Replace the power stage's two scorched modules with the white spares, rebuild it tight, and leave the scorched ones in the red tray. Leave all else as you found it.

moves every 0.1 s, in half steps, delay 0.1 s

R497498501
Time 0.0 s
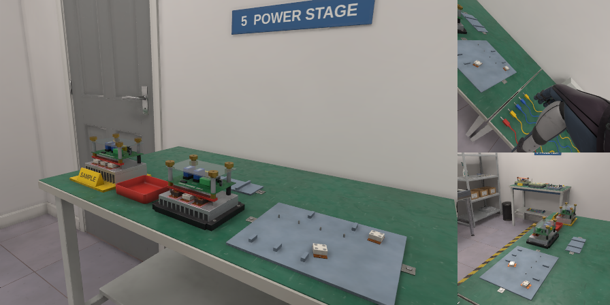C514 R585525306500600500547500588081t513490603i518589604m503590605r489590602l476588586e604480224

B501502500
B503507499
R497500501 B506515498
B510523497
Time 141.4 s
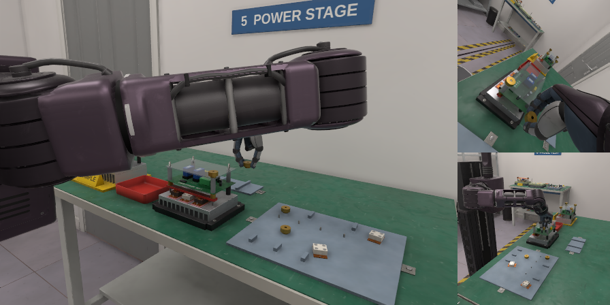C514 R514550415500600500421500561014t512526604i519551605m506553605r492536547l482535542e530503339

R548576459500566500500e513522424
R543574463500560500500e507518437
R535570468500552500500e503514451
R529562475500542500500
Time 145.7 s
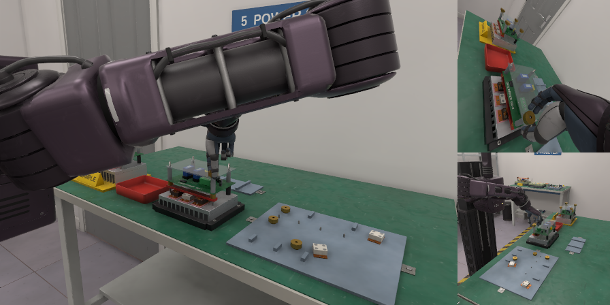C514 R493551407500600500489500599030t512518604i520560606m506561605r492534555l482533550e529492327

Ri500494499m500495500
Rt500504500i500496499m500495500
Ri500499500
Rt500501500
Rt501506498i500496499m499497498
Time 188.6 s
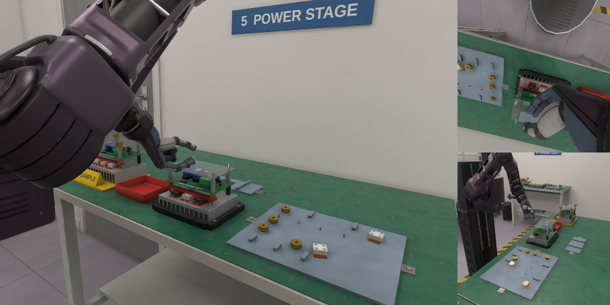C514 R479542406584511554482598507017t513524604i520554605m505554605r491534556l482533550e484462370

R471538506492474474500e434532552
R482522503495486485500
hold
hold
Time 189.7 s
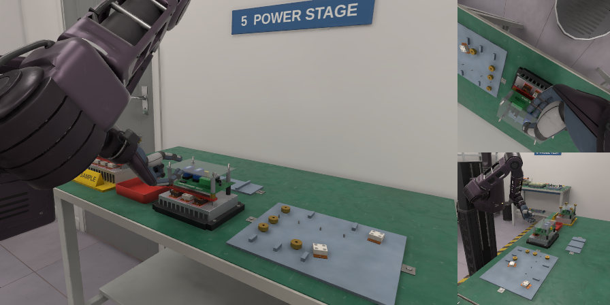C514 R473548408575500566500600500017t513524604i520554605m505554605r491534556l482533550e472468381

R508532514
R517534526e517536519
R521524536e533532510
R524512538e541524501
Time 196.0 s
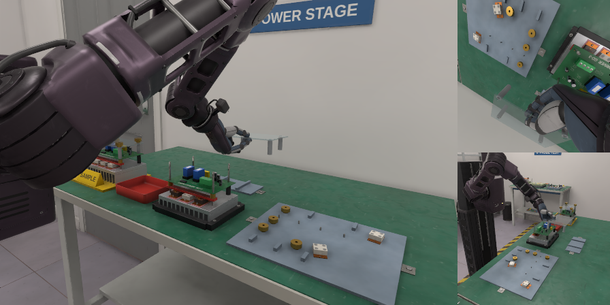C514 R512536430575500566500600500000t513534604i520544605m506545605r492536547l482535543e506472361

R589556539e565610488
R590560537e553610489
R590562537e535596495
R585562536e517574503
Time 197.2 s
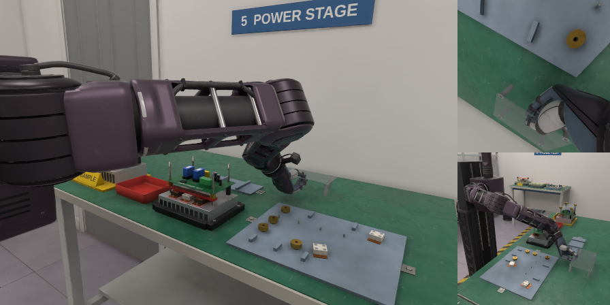C514 R554568448575504566498600497000t513534604i519544605m504544605r492536547l482535543e520513363

R497506501475500530500
R497508501478500526500
R497510501481500521500t502513495i499493497m500494497
R497510501487500513500t501504499i500497499m500498499
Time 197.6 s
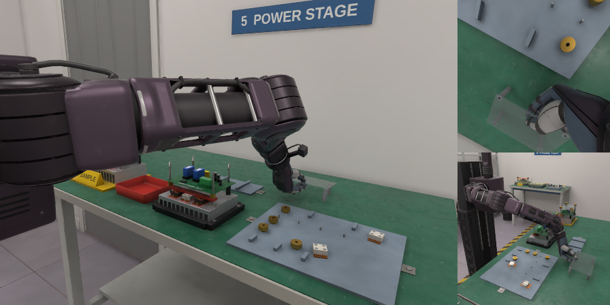C514 R554571448572528563479596482000t512534604i519544605m504545605r492536547l482535543e518511366

Rt500499500i500501500m500501500
Rt500496500i500503500m500502500
Rt500495500i499504500m500504500
Rt500492500i499508499m500508499r500500503l500500501
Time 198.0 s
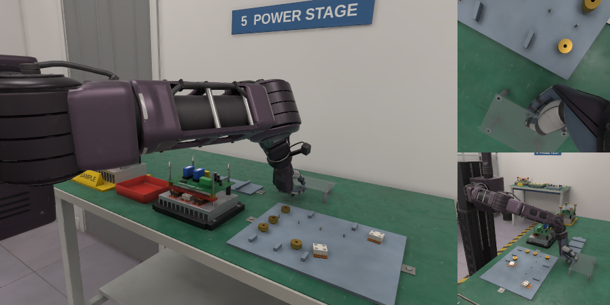C514 R554572448570536561473593476001t512533604i520546605m504546606r492536547l482535543e516513367

Ri500506500m501506500r500499503l500498505
Rr500500504
R497496498m501501500r500499504l500500502
R488496486r500500503l501500501
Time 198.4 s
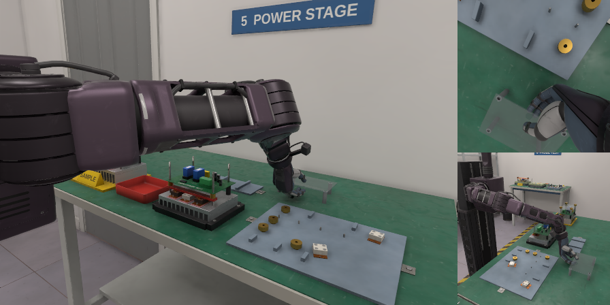C514 R554572448570536561473593476016t512525604i520554605m504553605r492535550l482533547e517513367

R480492472l501500501
R475486464r500500502
R476476465l500500501
R480468474l500500502
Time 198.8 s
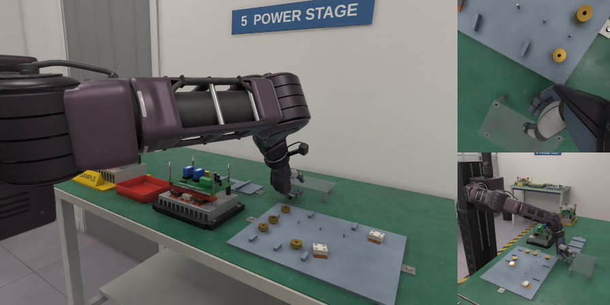C514 R551571443570536561473593477017t512524604i520554605m505554605r492535554l482533548e520510363

R485462482r500499501
R491472492
hold
R498496499
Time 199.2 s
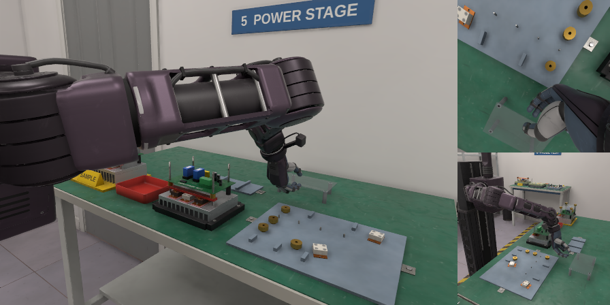C514 R548565439570536561473593477017t512524604i520554605m505554605r492534555l482533550e522505359

hold
hold
hold
R480486498507514509500t500493500i500507500m500507500e497486501
R463470496514530515500t500488500i500513500m500513500
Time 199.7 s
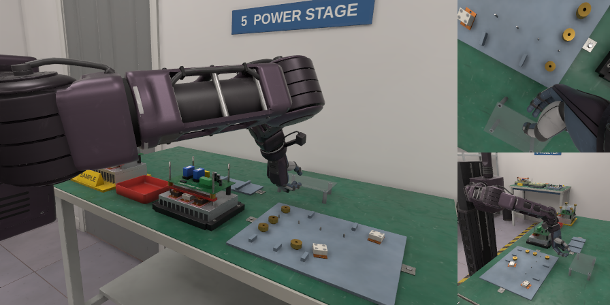C514 R548565439570536561473593476017t512524604i520554605m505554605r492534555l482533550e522505358

R445452495524552526500
R434442494531566534500
R431440492535574539500
R431442492536578542500e493470500
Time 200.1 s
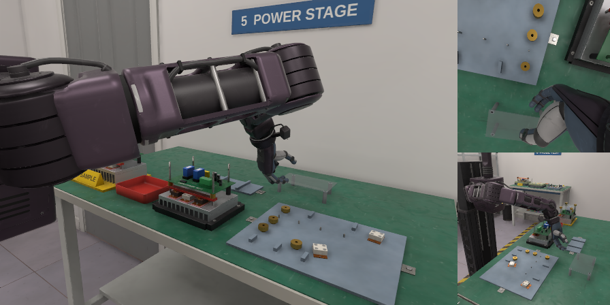C514 R540557438580540544455589501040t512513604i520566605m505566605r492534555l482533550e521500358

R431448492536580542500e492472502
R430454493536580542500e493476500
R428462492536580542500e497484498
R429468491537578540500e498484496
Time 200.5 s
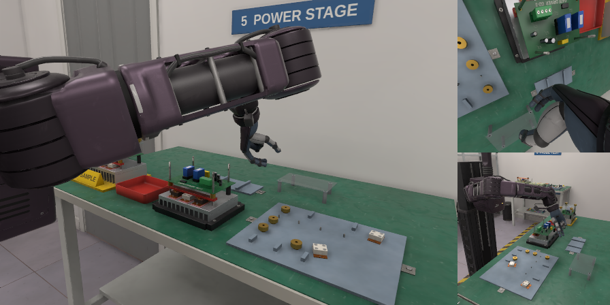C514 R526547435581557511445568548042t512512604i520567605m505567605r492534555l482533550e520494358

R428474488537580540500e497480494
R427478487537580543500e494468490
R427480487537580543500e495474492
R427482487536580542500e493470491
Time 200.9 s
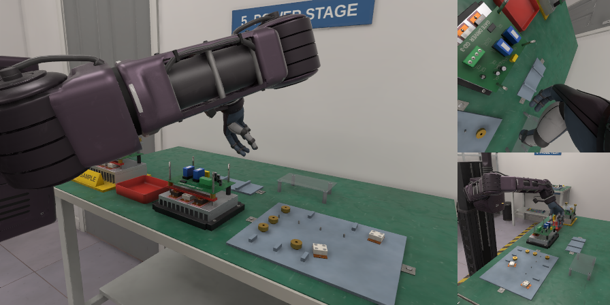C514 R512543432562578489467539586042t512512604i520567605m505567605r492534555l482533550e519490357

R424488483536580542500e491472495
R424492483536578542500e487464495
R422500482535574539500e484468500
R427506482531570537500e481470505
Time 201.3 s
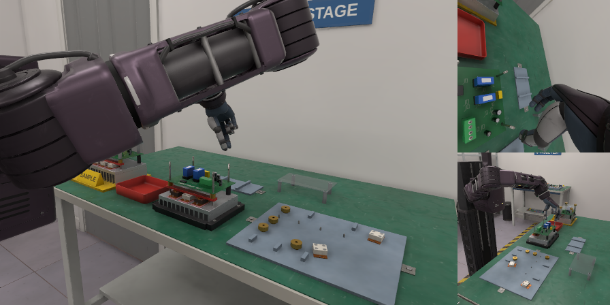C514 R497541429530594485510512599042t512512604i520567605m505567605r492534555l482533550e517484356

R441516486526558531500e482478510
R458524489521546524500e488492512
R476532493513532517500
R489536496509520512500
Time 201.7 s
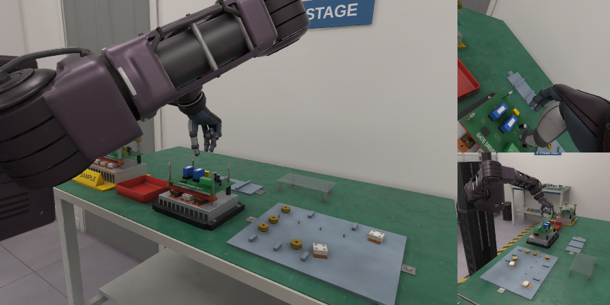C514 R485543427507600495544501590042t512512604i520567605m505567605r492534555l482533550e514480358

R496524500
hold
R497500501
hold
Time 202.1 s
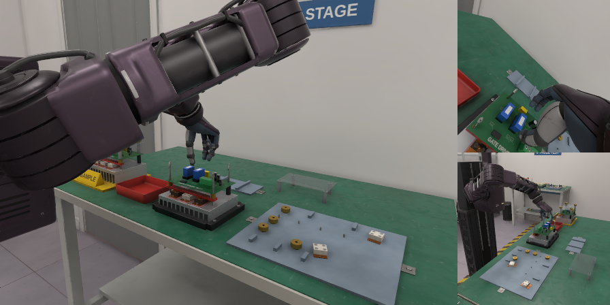C514 R483549426500600500555500584042t512512604i520567605m505567605r492534555l482533550e515483359

hold
R497516501
R496532500
R496540500
R497534501
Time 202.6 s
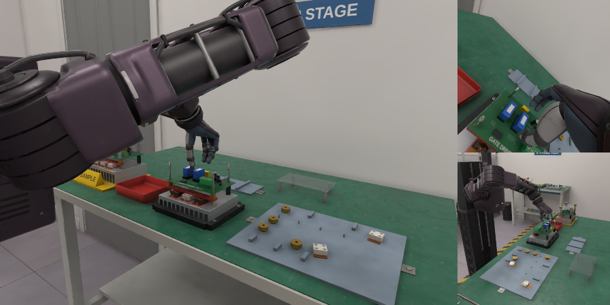C514 R483552426500600500555500584042t512512604i520567605m505567605r492534555l482533550e515485360

R497520501
hold
hold
Rt500506500i500494500m500495500
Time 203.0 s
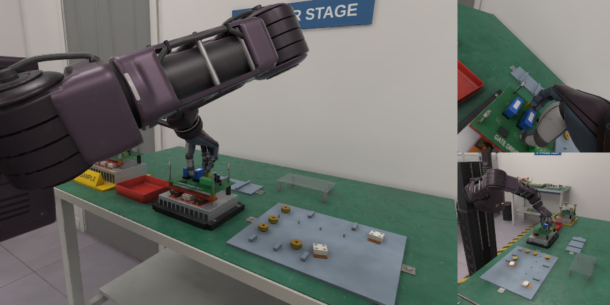C514 R483556426500600500555500584042t512512604i520567605m505567605r492534555l482533550e515488362

Rt500513500i500488500m500489500
Ri500488500m500489500
Rt500502500i500499500m500499500
Rt501507499i499498499m500499499r500500498l500500498
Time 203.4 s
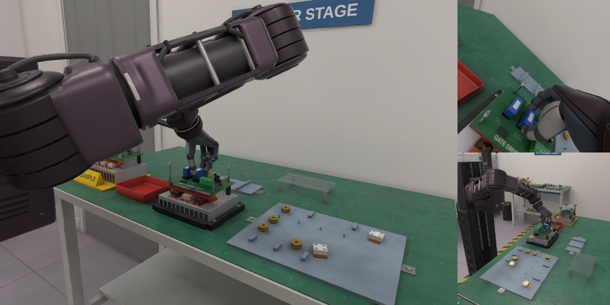C514 R483556426500600500555500584026t512520605i520558606m505558606r492534555l482533550e515488361

Rt501513497i499495498m500497498
Rm500495498r500500497l501500498
Rt501514496i499491498m500493498l501500498
Rr500500498
Rr500500498l500500498
Rr500500498l500500498
Rr500500498
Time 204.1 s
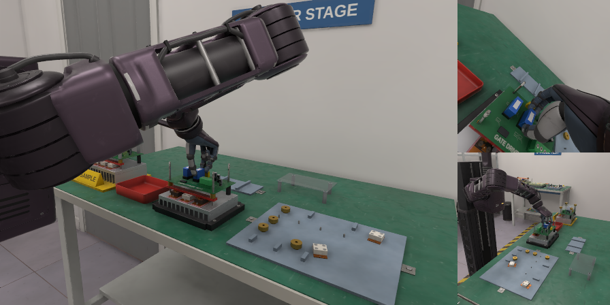C514 R483556426500600500555500584024t513521604i520558605m505558605r492534551l482533546e515488361

R497490501r500500498l500500498
R497476501
R498462499e493472491
R497458498r500501499l500501499
R496456500
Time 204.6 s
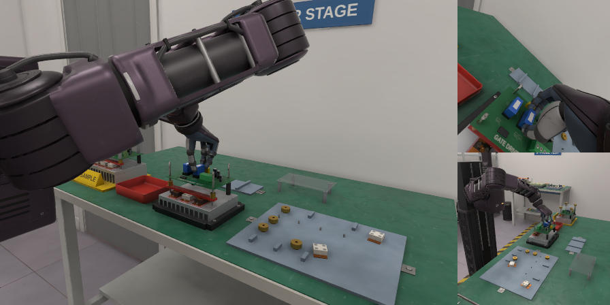C514 R483554426500600500555500584024t512521604i520558605m505558605r492533549l482533544e515485360

R497458501
R497456501
R497456498i499492498r499501499l500501499e491472488
R497464498e486466489
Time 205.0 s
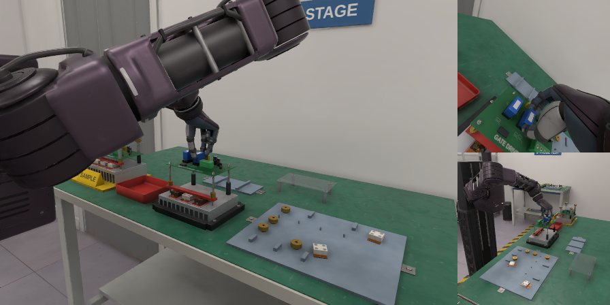C514 R483546426500600500555500584024t512521604i520558605m505558605r492534548l482534544e514480358

R497472501e485468491
R503482511e487480499
R511492528
R521498552
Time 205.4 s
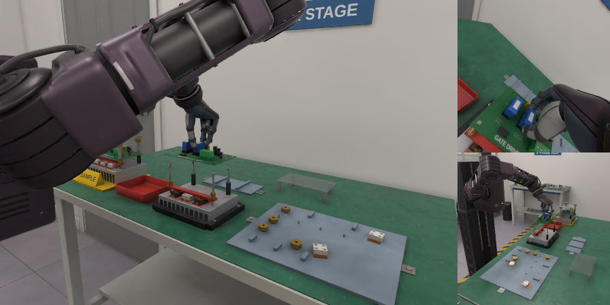C514 R483539427500600500555500584024t512521604i520558605m505558605r491535547l482535543e512475356

R531500574
R536498584
R537500582501502498500
R534510576
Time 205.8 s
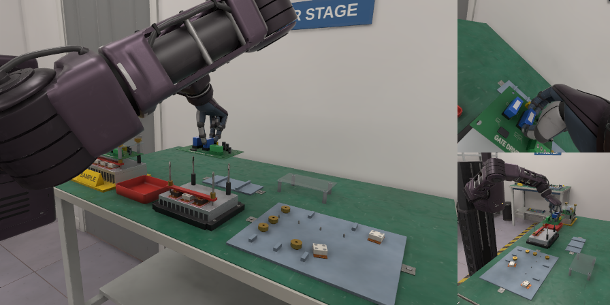C514 R488539437500600500555501584024t512521604i520558605m505558605r491535547l482535543e510478362

R529526568
R529548566
R529570568
R531582569
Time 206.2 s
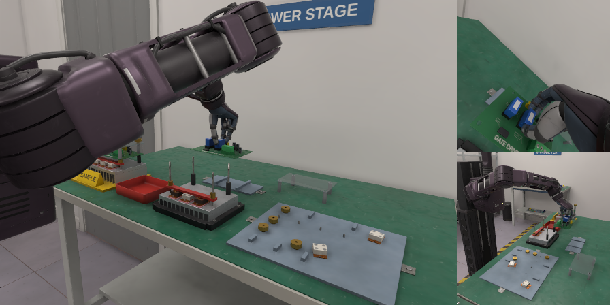C514 R496543454500600500555500583024t512521604i520558605m505558605r491535547l482535543e507486371

R529586566
R523578555
R518570543
R512558530
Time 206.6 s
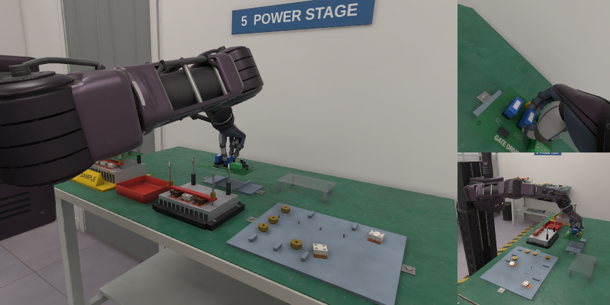C514 R502560466500600499555501583024t512521604i520558605m505558605r491535547l482535543e501501381

R505548515
R500534504t501507498i500496499m500497499e489520510
R498518499t501500500i500499500m500499500
R497504501t500498500i500502500m500502500
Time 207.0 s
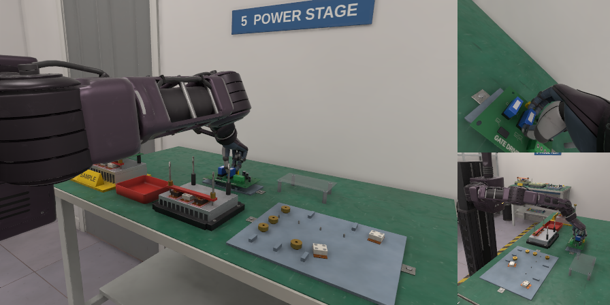C514 R504570471500600500555500583025t512521604i520558605m505558605r491535547l482535543e497510385

Rt500496500i500505500m500504500
Rt500493500i500508500m500508500r500500501l500500501
Rm500506500r500498503l501498502
Rr500499505l500499503
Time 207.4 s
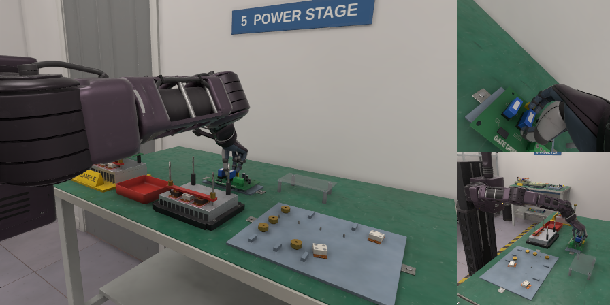C514 R504570471500600500555500583034t512516604i520563605m505563605r491535547l482535543e497510385

R498496499t500506500i500495500m500495500r500499507l501498506
R497480498t500506500i500495500m500495500
R494460494i500495500m500495500
R482444480t500501500i500499500m501500500l500500501
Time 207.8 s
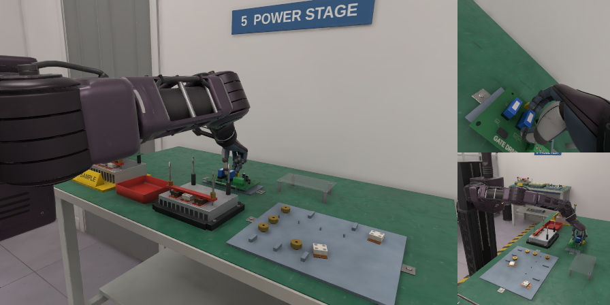C514 R504570471500600500555500583035t512516604i520564605m505563605r491533554l482533548e497509385

R468438465t500506499i500497499m500498499r500500499
R453432446t500501500i500498500m500499500r500501500e530428462
R440428432t501506499i499496500m500496500r500501499l500501499e524418459
R433430425t500501500i499500500m500500501r500500501l500501500e518422457
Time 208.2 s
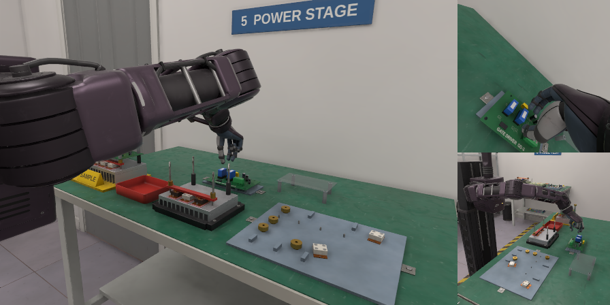C514 R498558465500600501555499583026t513521604i520559605m505560604r492534555l482532550e502499380

R428436421t501507499i500497500m500497500r500500499l500500499e513430459
R426452417t500497501i501501500m500500501r500500501l500500501e509440461
R422468412e505450468
R421484414m500501500e500460477
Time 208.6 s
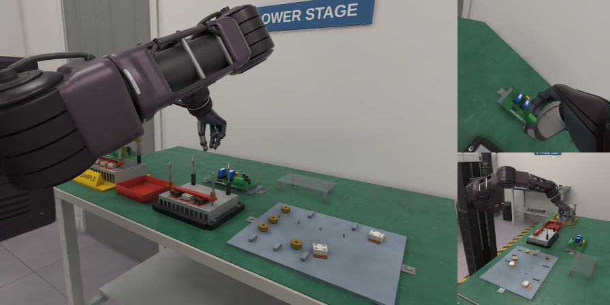C514 R487547452501600501555499583020t513525604i520557605m505558605r492534555l482533549e505484372

R422494416e492462482
R431502424e479456488
R443508436e474460494
R455510450e479472499
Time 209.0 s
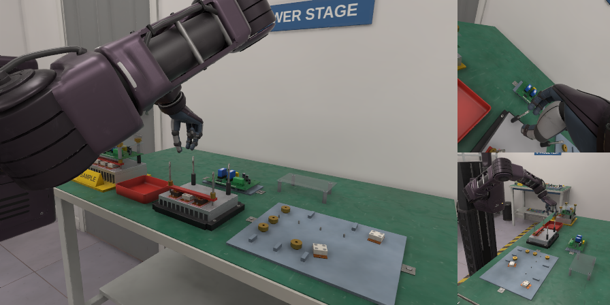C514 R473544435500600501555499583026t513521605i520559605m505558605r492534556l482533550e503476368

R466512464
R479508481
hold
hold
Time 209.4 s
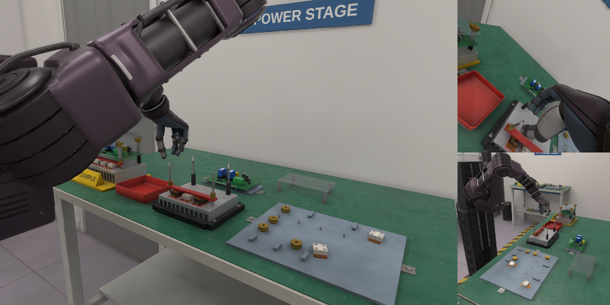C514 R465546426500600500555499583026t513520605i520559605m505559605r492534556l482533550e500473368

hold
hold
R498514499
R498532499
R498550499
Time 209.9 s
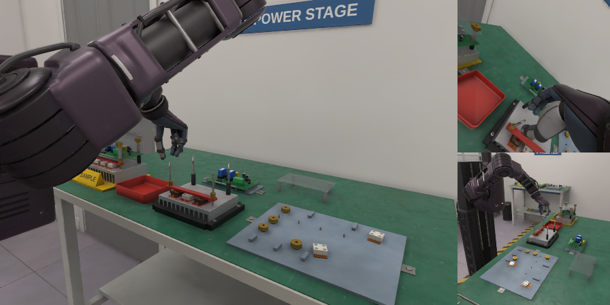C514 R464546426500600500555500583026t513520605i520559605m505559605r492534556l482533550e500473369

R498558499
R498558499
R498552499e498530520
R498542499e498524515
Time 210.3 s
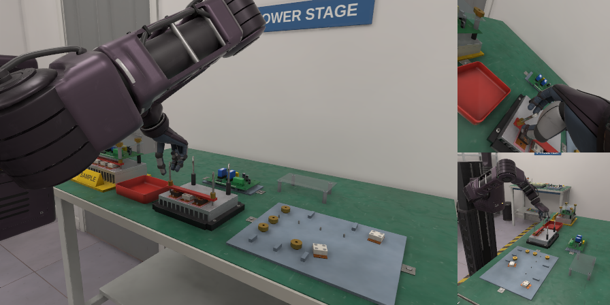C514 R464557426500600500555500583026t513520605i520559605m505559605r492534556l482533550e501480373

R498532499e497518512
R496518500
R497506501500498500500
hold
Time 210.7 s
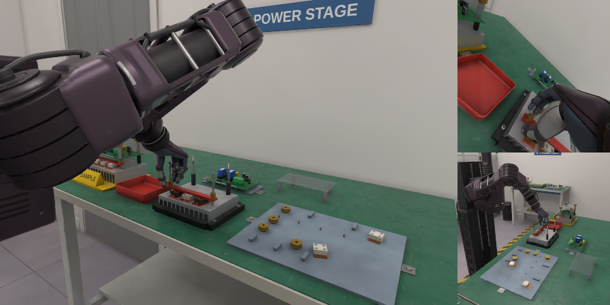C514 R464564426500600500555500583026t513520605i520559605m505559605r492534556l482533550e500484376

Rt500506500i500496500m500495500
hold
Rt500506500i500495500m500495500
Rt500505500i500495500m500495500
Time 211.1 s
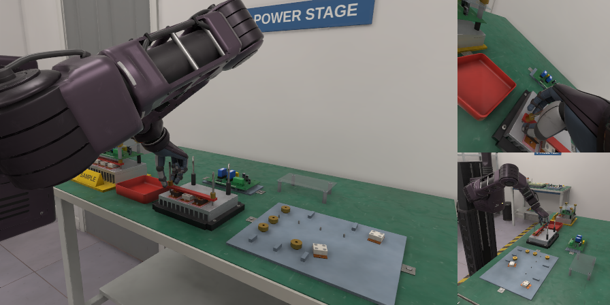C514 R464564426500600500555500584021t513523605i520557605m505556605r492534556l482533550e500484375

Rt500505500i500495500m500495500
Rt500504500i500495500m500495500
Rt500501500i499499500m500499500
Rt500506498i499498499m500497498r500500499l501500499
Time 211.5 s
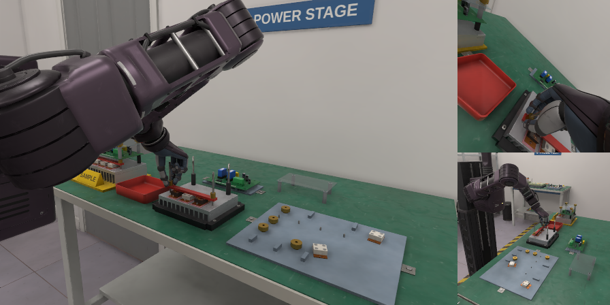C514 R464564426500600500555500584009t513529605i520551605m505550606r492534556l482533550e500484375

Rt500507497r500500497l501500498
Rt500507498i500497499m500496499
Ri500497499l500500498
Rr500500498l500500498
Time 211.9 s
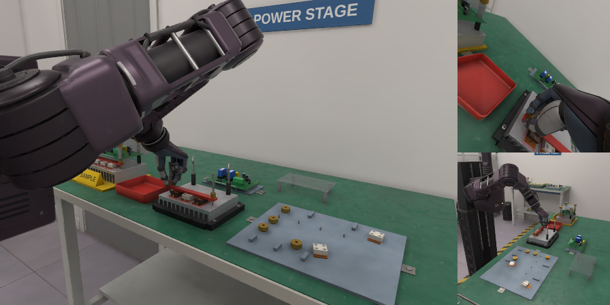C514 R464564426500600500555500584006t513531604i520550605m505549605r492534553l482533548e500484375

Rr500500498
Rt500507498r500500498l500500498
R498492499m500497498r500500498
R498476499r500500498l500501498
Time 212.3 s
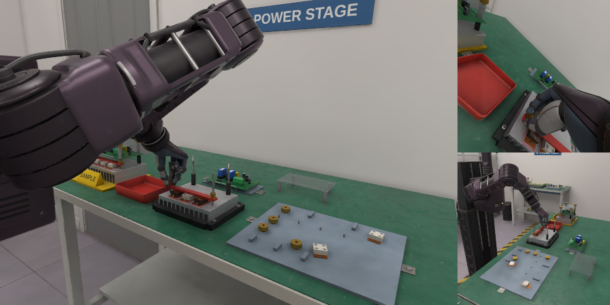C514 R464564426500600500555500584005t513531604i520549605m505549605r492534551l482533546e500484375

R498458499
R498444499
R497440501t499506498r500501499
R497438501e496460475
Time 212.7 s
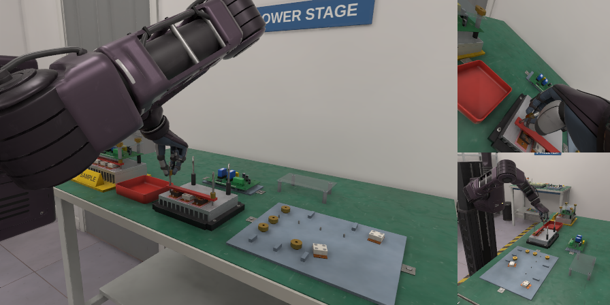C514 R464557425500600500555500584005t514531604i520549605m506549605r492534549l482534544e501479373

R497442501e495462476
R498448499
R498462499
R498474499
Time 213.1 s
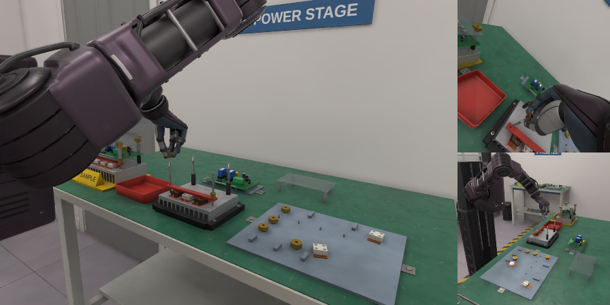C514 R464545425500600500555500584005t513531604i520549605m506549605r492535549l482534544e500472368

R503488506
R514498520
R526506534
R536510545
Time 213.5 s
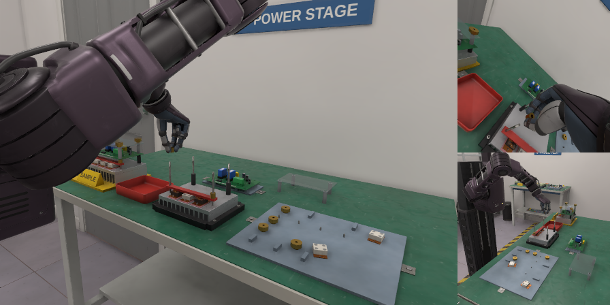C514 R466543428500600500555500584005t513531604i520549605m506549605r492535549l482534544e501472367

R541512548
R540514547e506520510
R532514540
R524512530
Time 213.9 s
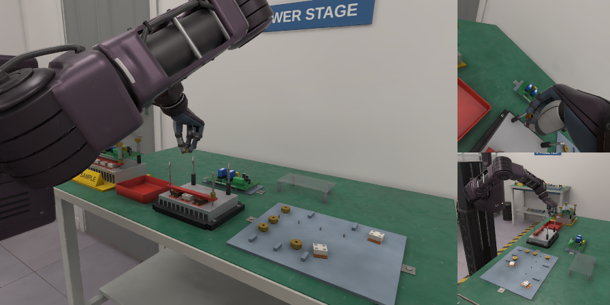C514 R473545436500600500555500584005t513531604i520549605m506549605r492535549l482534544e503476369

R516508521
hold
hold
hold
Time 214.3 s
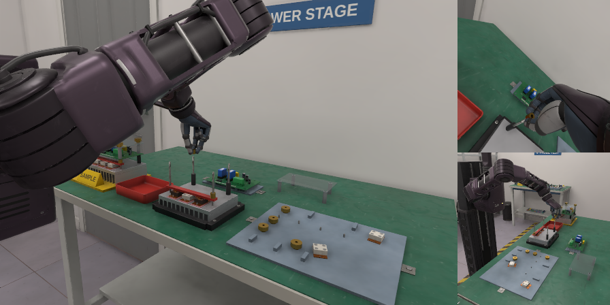C514 R477547441500600500555500584005t513531604i520549605m506549605r492535549l482534544e503479370

R498498499
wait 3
R498502499
R498506499
R498508499
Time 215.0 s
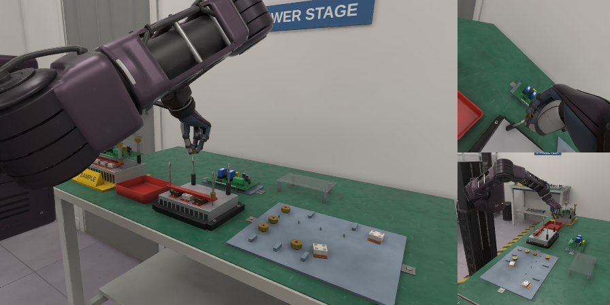C514 R477547441500600500555500584005t513531604i520549605m506549605r492535549l482534544e503479370

R497506498
R496504500
R496504500
hold
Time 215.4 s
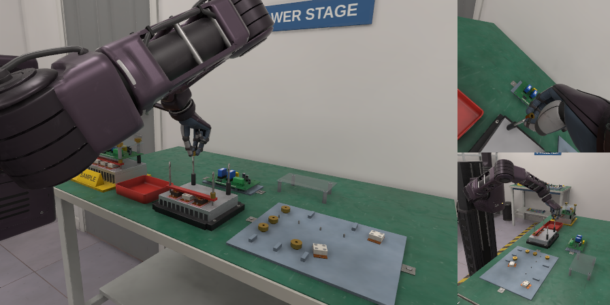C514 R477548440500600500555500584005t513531604i520549605m506549605r492535549l482534544e504479370

R498504499
R498504499
R498506499
R498506499
